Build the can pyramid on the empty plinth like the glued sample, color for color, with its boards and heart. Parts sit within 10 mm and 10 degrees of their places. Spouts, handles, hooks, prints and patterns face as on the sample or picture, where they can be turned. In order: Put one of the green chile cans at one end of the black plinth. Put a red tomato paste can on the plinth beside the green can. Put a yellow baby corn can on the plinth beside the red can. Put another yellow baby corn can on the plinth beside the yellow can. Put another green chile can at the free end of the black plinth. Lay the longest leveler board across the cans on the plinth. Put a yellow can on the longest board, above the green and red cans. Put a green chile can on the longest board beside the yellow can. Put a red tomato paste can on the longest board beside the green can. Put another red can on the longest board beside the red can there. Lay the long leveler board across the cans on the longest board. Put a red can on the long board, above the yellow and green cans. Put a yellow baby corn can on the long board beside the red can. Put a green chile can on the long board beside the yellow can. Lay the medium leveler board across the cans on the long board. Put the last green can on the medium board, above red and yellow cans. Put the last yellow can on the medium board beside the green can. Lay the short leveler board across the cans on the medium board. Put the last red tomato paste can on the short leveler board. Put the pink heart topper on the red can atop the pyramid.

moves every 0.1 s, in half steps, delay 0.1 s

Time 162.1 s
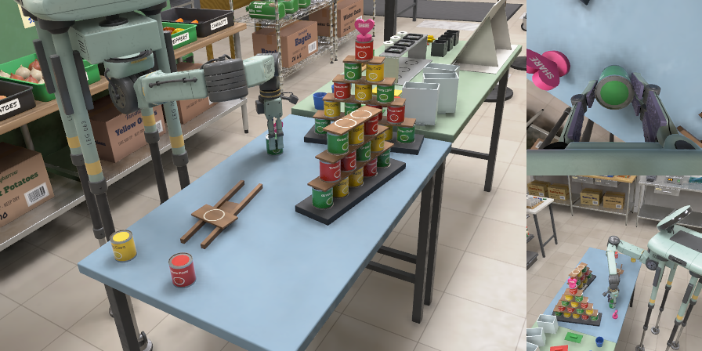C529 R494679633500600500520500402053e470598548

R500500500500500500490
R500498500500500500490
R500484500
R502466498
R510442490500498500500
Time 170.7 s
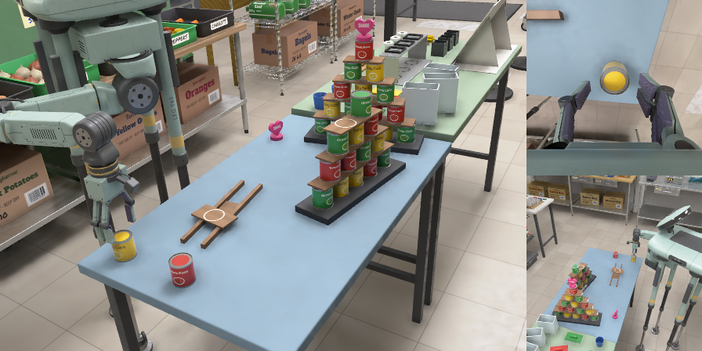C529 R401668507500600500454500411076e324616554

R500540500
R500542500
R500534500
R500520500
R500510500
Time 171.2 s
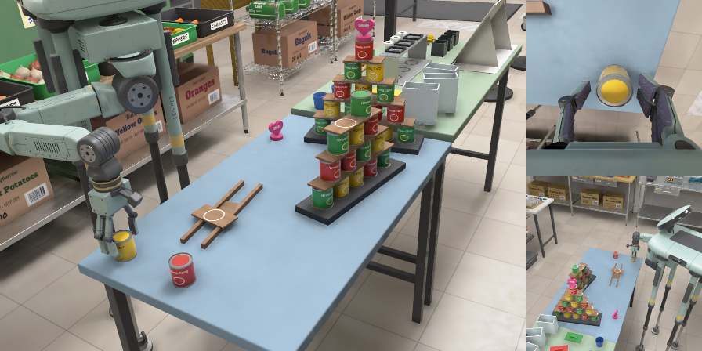C529 R401678507500600500454500411076e324621554

hold
hold
hold
R500500500500500500460
R500500500500500500460
R500500500500500500460
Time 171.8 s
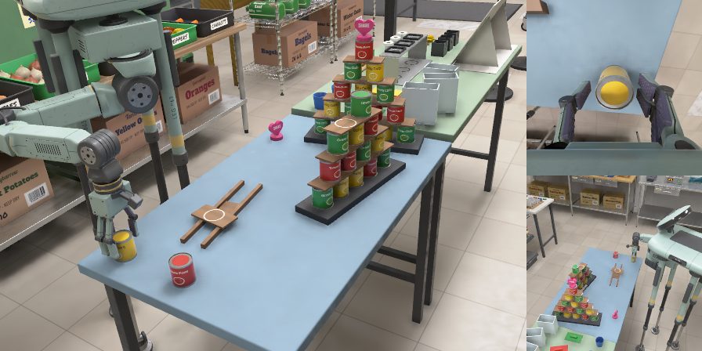C529 R401679507500600500454500411073e324622554

R500500500500500500460
R500500500500500500460
R500500500500500500460
R500500500500500500490
R500500500500500500490
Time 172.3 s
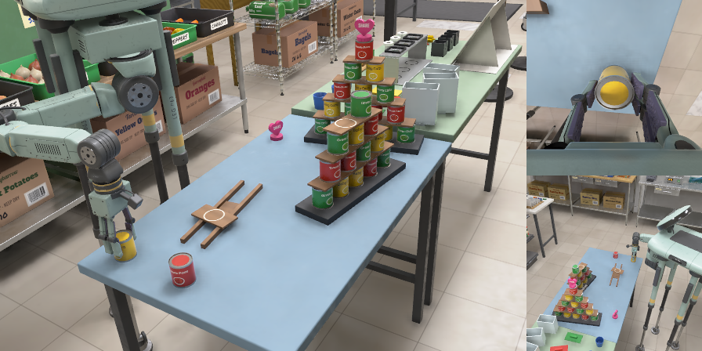C529 R401679507500600500454500411053e324622554

R500490500500500500490
R500474500
R511454504
R530434512500498500500
R553422520500492500500
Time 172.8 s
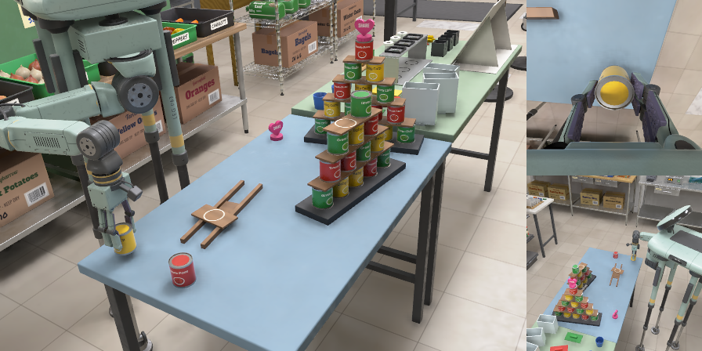C529 R403672508500600500454500411052e324619553

R572428528500484500500
R586440532500478500500
R593448535500474500500
R595454536502472498500
R599454536502470498500
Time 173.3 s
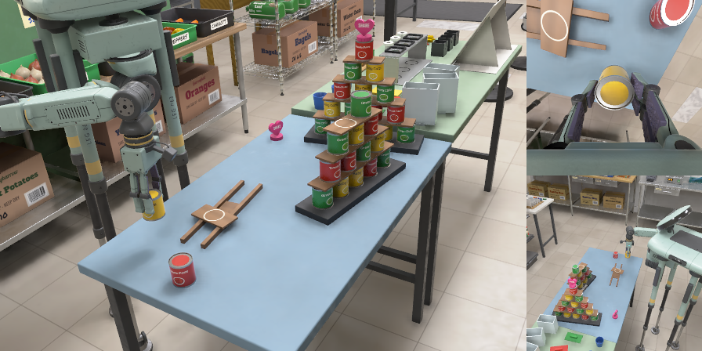C529 R424655516499600499471499404052e335608540

R597456536500470498500
R599456538500470500500e588474443
R599456538500470500500
R597454536500470500500
R597454536500470498500
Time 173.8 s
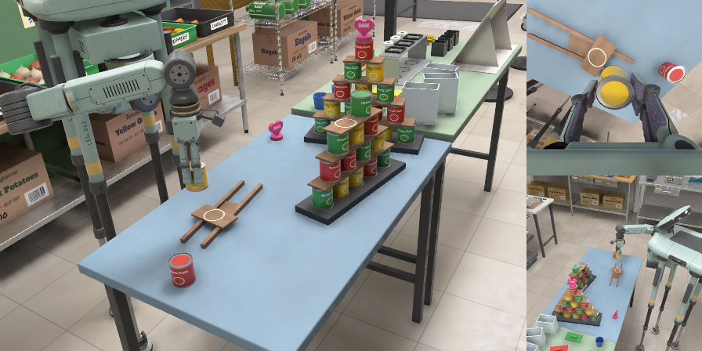C529 R450643526499600500499500400052e359599524

R597458536500470498500
R601462539500470498500
R603466539500470498500
R603470539500470498500
R603472539500470498500
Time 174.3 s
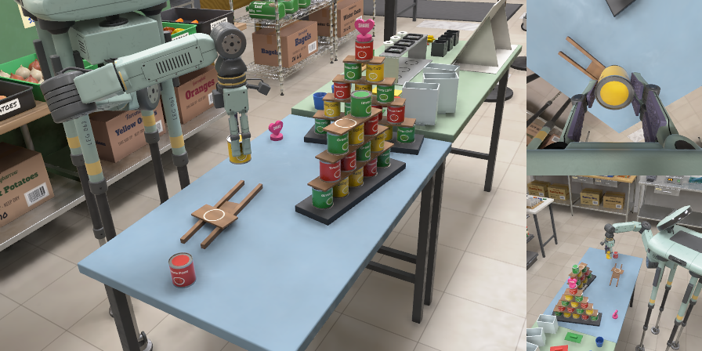C529 R477632537499600500526500404052e388591517

R603472539498470500500
R603474537498470500500
R605474540500470498500
R603476539500470498500
R605476538500470498500
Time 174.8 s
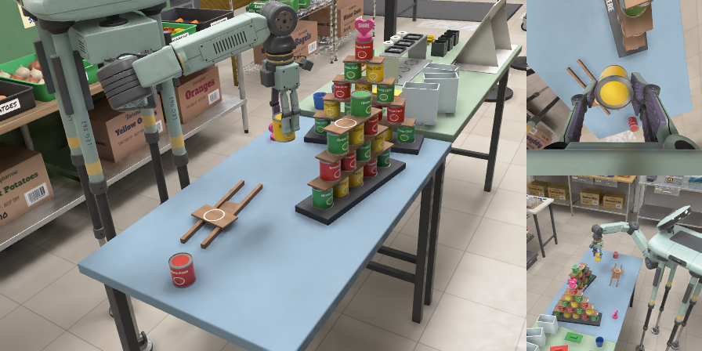C529 R508624549499600500555501416052e425585522

R603480537498472498500
R603482537498474498500
R599484536498478498500
R586490530498486498500
R569496523
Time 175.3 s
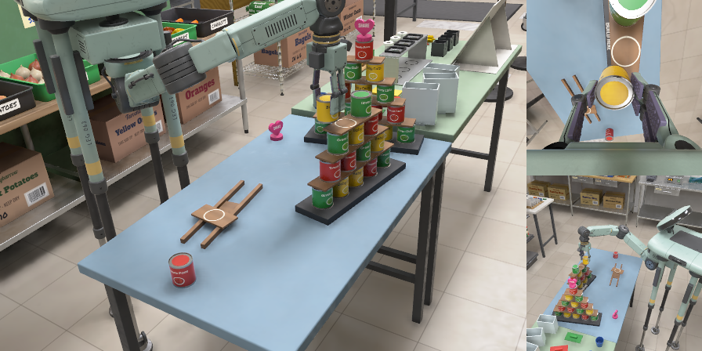C529 R532620558499600500571501429052e447584533

R548504515500498498500
R527508507
R514510501
hold
hold
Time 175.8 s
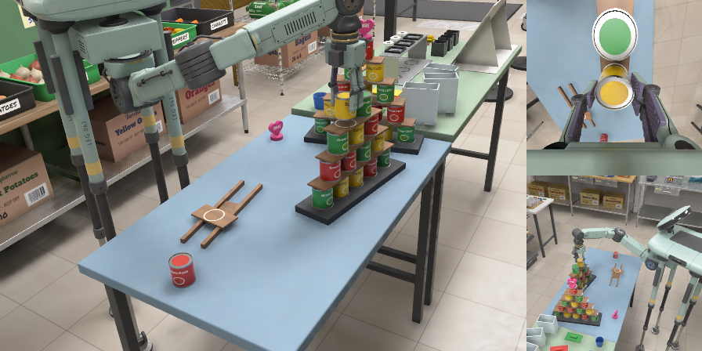C529 R541621562500600500572500431052e457585541

R498498500
hold
R500504500
R500516500
R498522498
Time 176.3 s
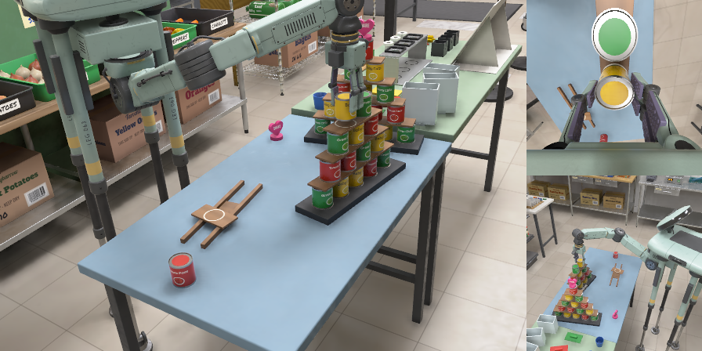C529 R541622562500600500572500431052e457586540

R498520498
R500512500
hold
hold
R500500500500500500520
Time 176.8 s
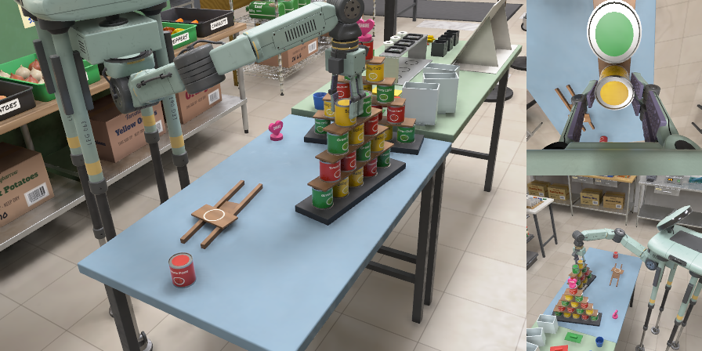C529 R541626561500600500572500431052e457587539

hold
hold
hold
hold
hold
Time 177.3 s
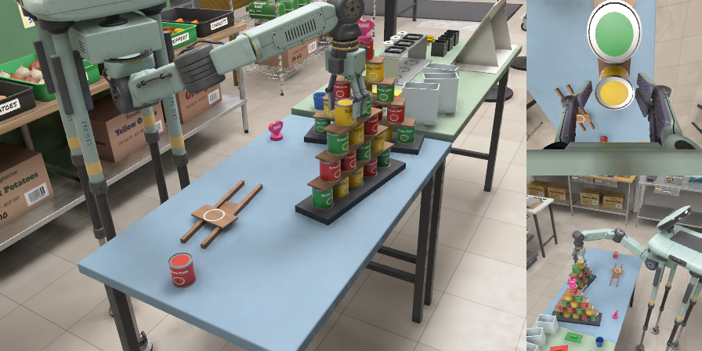C529 R541626561500600500572500431072e457587539

R500498500
R500484500
R498468500
R490452498
R479444494500502500500
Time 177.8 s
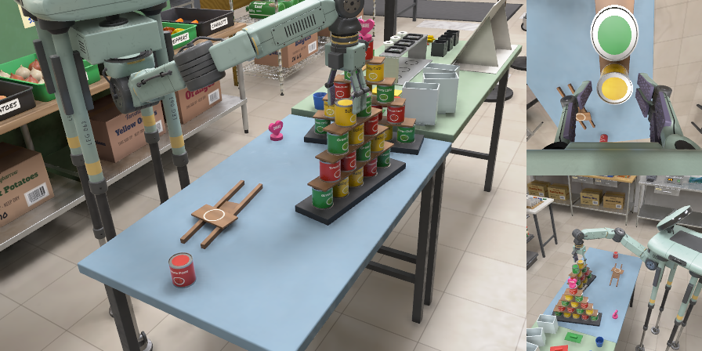C529 R541621561500600500572500431072e457586540

R452456487500510500500
R424478480500520500500
R415500476500528500500
R416514479500534502500
R418524479502538502500
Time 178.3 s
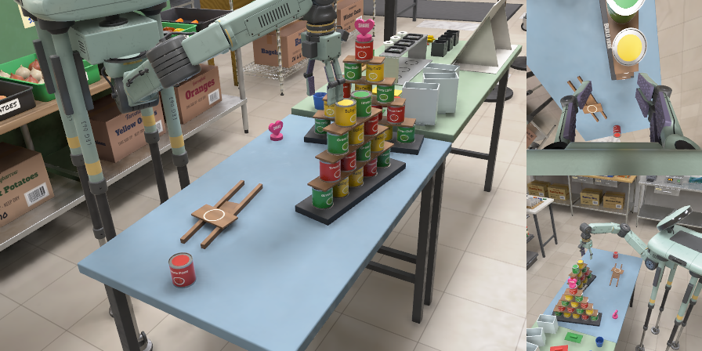C529 R525614557501600500560499420072e444581533

R420530479502538502500
R420536479502540502500e421512463
R426540480500538500500e425514468
R428546481500538500500
R430548481502538502500
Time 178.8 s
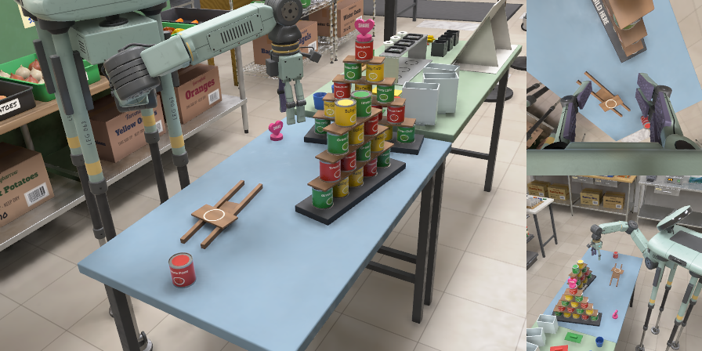C529 R504623551501600499528499404072e423582523

R432552483502538502500
R436556484502538502500
R438558485500538500500
R438556485500538500500
R438556485500538500500
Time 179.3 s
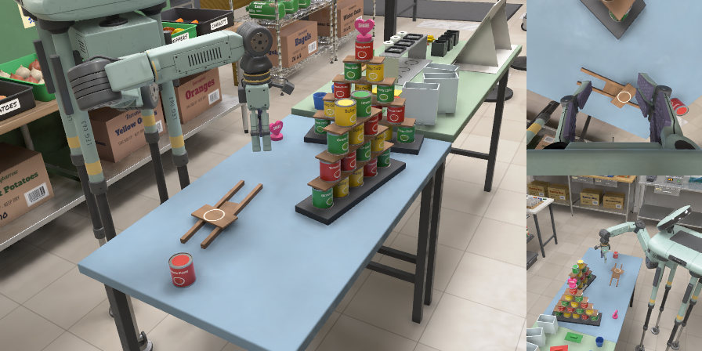C529 R486638547500600500493500400072e403586518

R436556482500538502500
R436556482502538502500
R436554482500538500500
R436554484500536500500
R436556484500536500500
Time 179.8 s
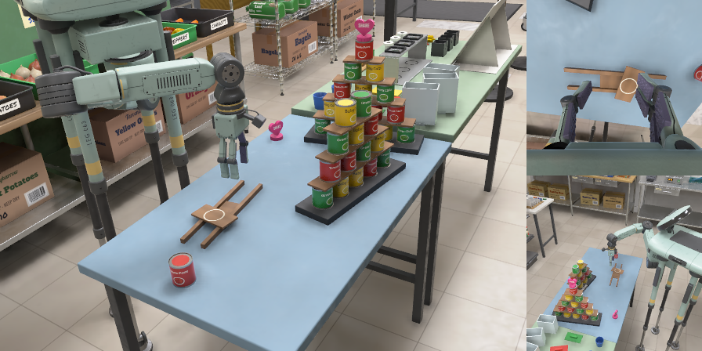C529 R469653542500600500459500409072e384589518

R438560485500536500500
R440560483500530500500
R452554487500518500500
R467544492500508502500
R483534495
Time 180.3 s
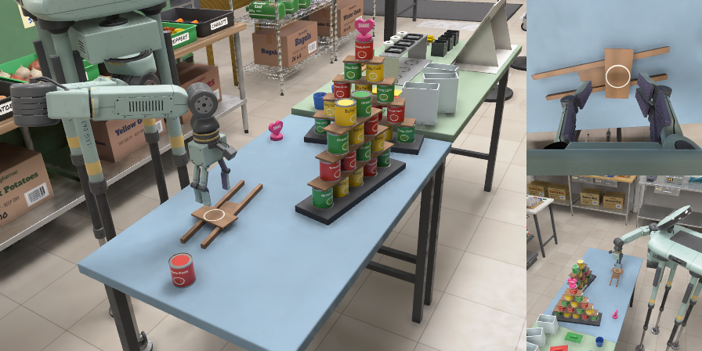C529 R455668538500600500437500422072e367595522

R492522499e494518497
R498510500500500500500e496514497
Re498502500
hold
hold
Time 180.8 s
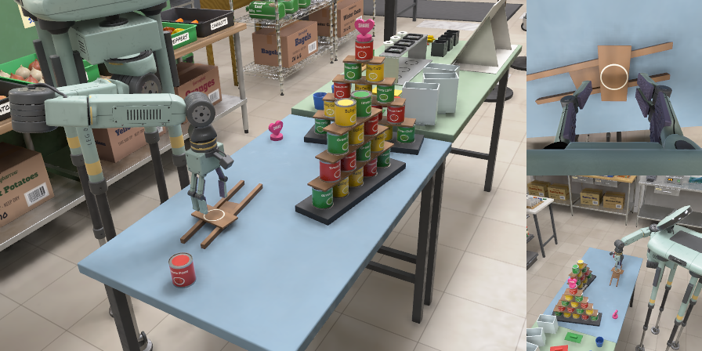C529 R453672538500600500436500423072e365598522

R500512500
R500526500
R500538500
R500538500
R500532500
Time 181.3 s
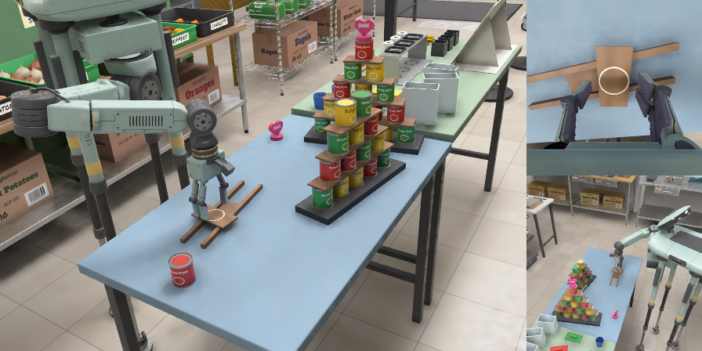C529 R453678538500600500437500423072e366600521

R500520500
hold
hold
hold
R500500500500500500460
R500500500500500500460
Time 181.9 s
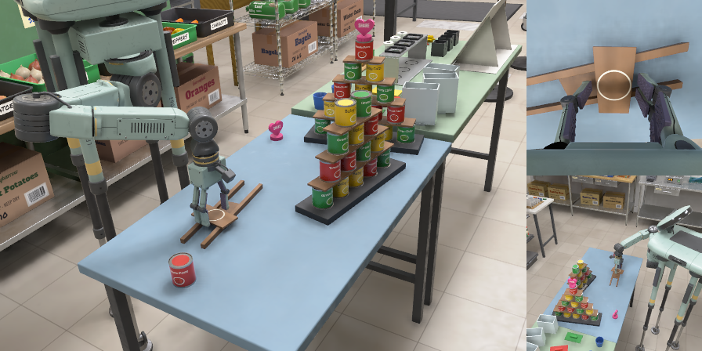C529 R453682538500600500437500423072e367602520

R500500500500500500460
R500500500500500500460
R500500500500500500460
R500500500500500500490
R500500500500500500490
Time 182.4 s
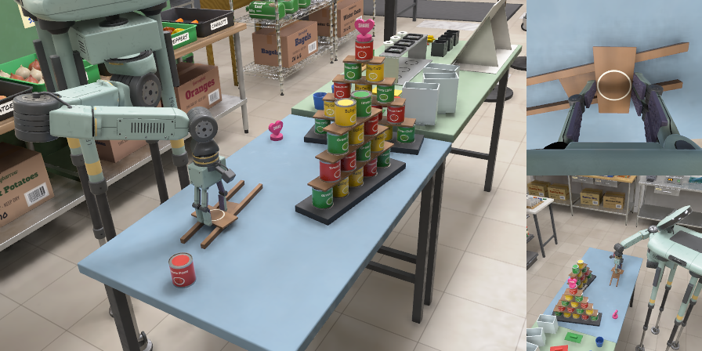C529 R453682538500600500437500423057e367602520

R500500500500500500490
R500492500
R500478500
R504454501
R513430504500498500500
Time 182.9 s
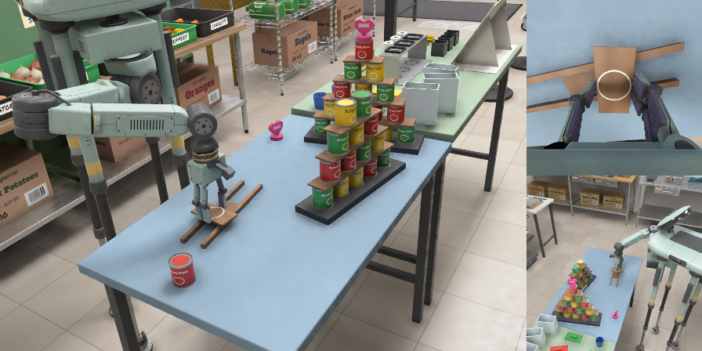C529 R453677538500600500437500423057e366599521

R531418510500490500500
R552420516500480500500
R565426520502472500500
R569434521502466500500
R569438521500462500500
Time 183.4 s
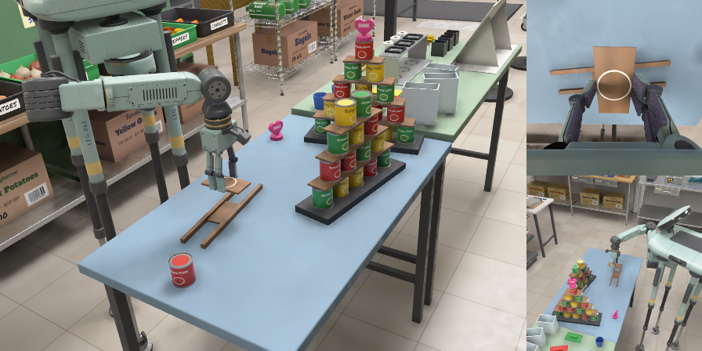C529 R465658542500600500450500414057e375592520

R569440523500462500500
R569440523500462500500
R569440521500462498500
R567440521500464498500
R567436521500462500500
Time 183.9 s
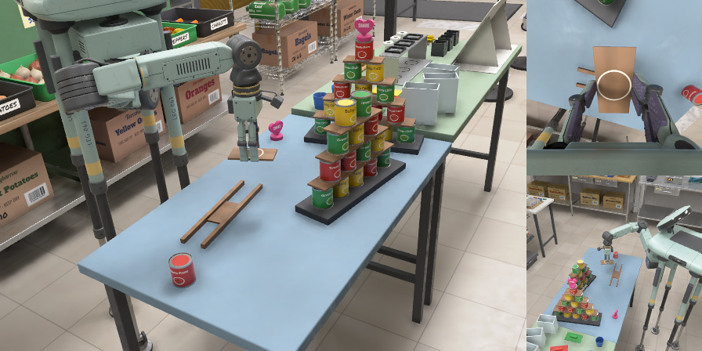C529 R483642547500600500483500401057e396586518

R565436520500462500500
R563438520500464500500
R563438520498464498500
R567438521498462498500
R571442521500462500500
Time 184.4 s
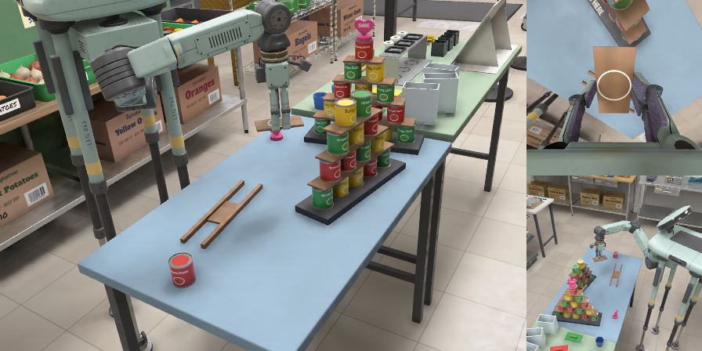C529 R501624553500600500518500402057e416581521

R575448524500462500500
R577454524500464498500
R581460525498464498500
R583468525498462500500
R587476526500462500500
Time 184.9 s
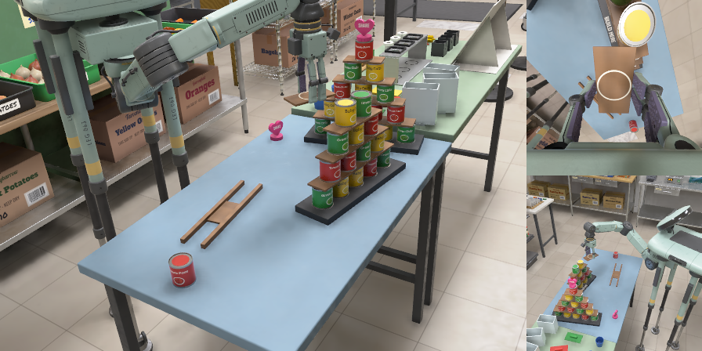C529 R521611559499600500551500414057e438578531

R589484526500466498500
R591494527498470498500
R581506525498478498500
R562520519498488498500
R539524509
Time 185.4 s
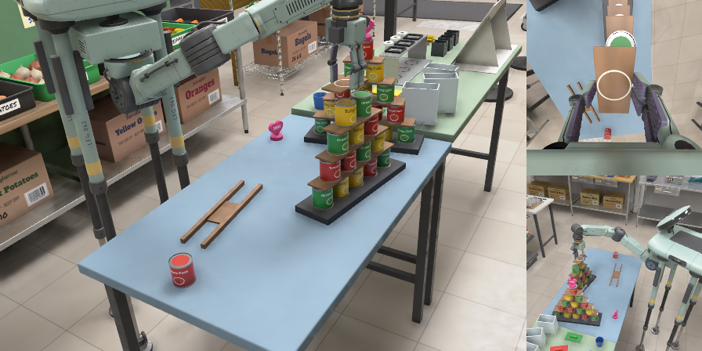C529 R543609567499600500572501430057e460579547

R518524503
R506516501500500498500
hold
hold
hold
R500510500
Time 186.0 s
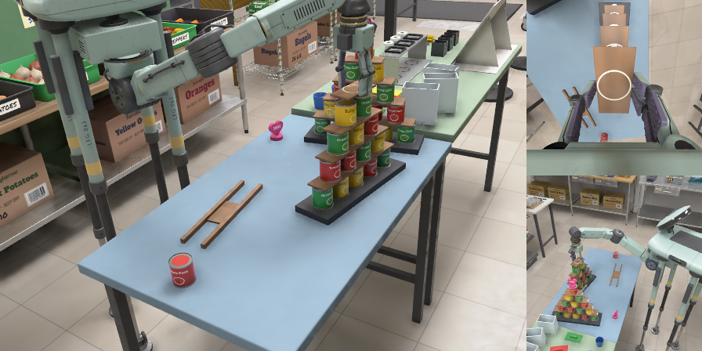C529 R547614568500600500572500431057e464582550

R500522500
R500524498
R500516498
R498508500
hold
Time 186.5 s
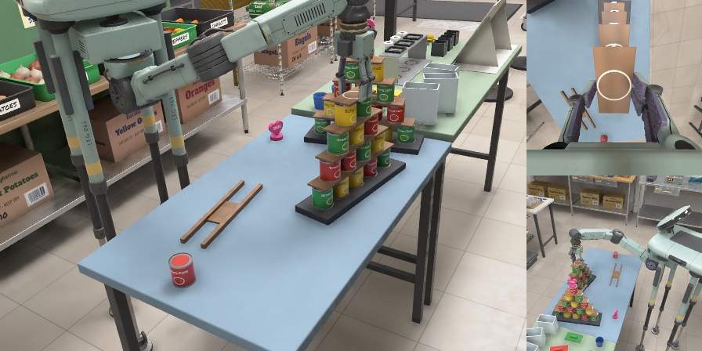C529 R547618567500600500572500431057e463584548

R500502500
hold
R500502500500500500519
hold
hold
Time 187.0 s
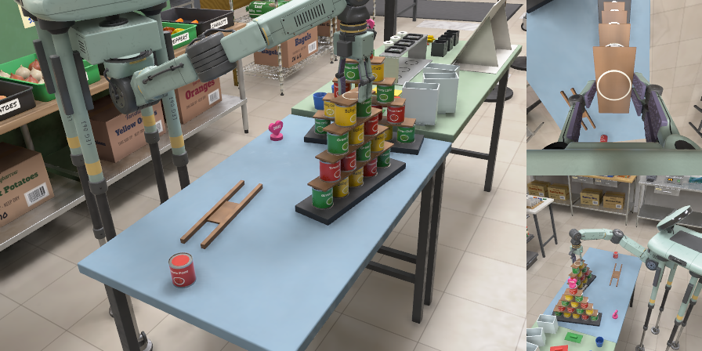C529 R547618567500600500572500431058e463584548

hold
hold
hold
R500498500
R500484500
R498470498
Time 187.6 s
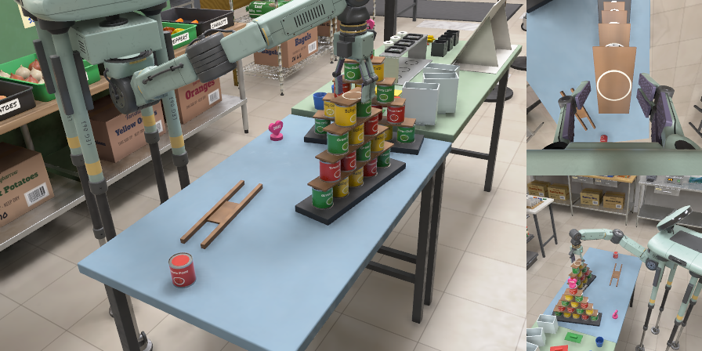C529 R547618567500600500572500431076e463584548

R484460489
R466456473500502500500
R442470453500508500500
R426492440500514500500
R419510432502520502500
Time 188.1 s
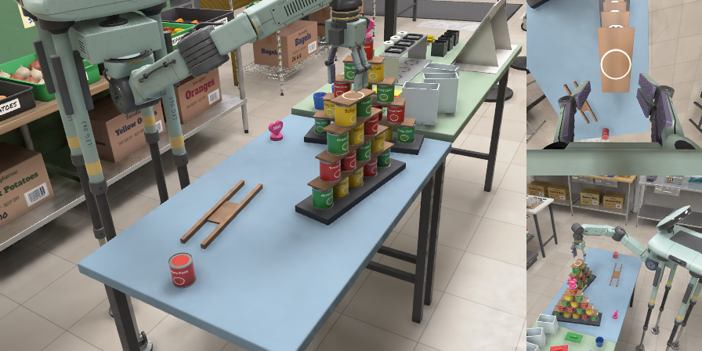C529 R540609562500600499571499429076e457579544

R415520432502522502500
R417528434500524500500
R417532434500526500500
R420534437502526502500e417524452
R421538435502524502500e416526458
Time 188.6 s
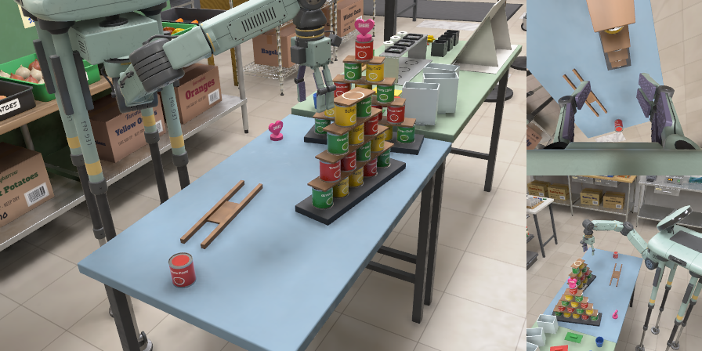C529 R518614544501600499555499416076e433581527

R422540437502524502500
R422542437500524502500
R424544439500524502500
R424550439500524500500
R426550440500524500500
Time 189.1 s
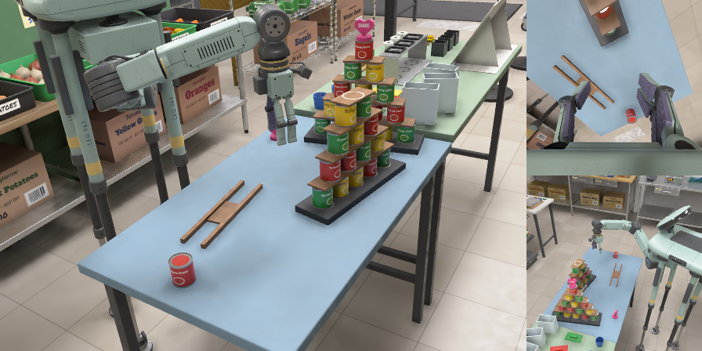C529 R497625527500600500534500406076e410587518

R426550440500526502500
R426550440500526500500
R424550437500524500500
R424550439502524500500
R424550439500526502500
